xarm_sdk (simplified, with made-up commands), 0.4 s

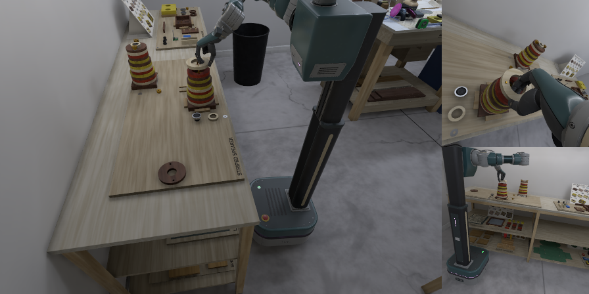R 427 -187 1091, 4 1 -100, 91 -41 4, 16, tips 15 31 124, 23 63 125, 6 63 125, -10 43 56, -22 41 51. Base. Camera 416 816 1584, -3 -70 -71, -100 6 -1
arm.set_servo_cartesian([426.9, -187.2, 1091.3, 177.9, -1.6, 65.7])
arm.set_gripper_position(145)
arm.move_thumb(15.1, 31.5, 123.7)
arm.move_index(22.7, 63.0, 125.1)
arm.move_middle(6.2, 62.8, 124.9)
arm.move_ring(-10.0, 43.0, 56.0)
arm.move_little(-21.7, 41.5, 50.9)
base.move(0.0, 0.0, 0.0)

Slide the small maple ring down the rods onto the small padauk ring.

arm.set_servo_cartesian([427.0, -187.5, 1089.5, 177.9, -1.6, 65.7])
arm.set_gripper_position(14)
arm.move_thumb(18.3, 55.4, 114.7)
arm.move_index(21.4, 50.7, 121.0)
arm.move_middle(5.6, 49.8, 118.8)
arm.move_ring(-10.2, 43.2, 55.8)
arm.move_little(-21.1, 40.6, 51.6)
base.move(0.0, -0.2, 0.0)
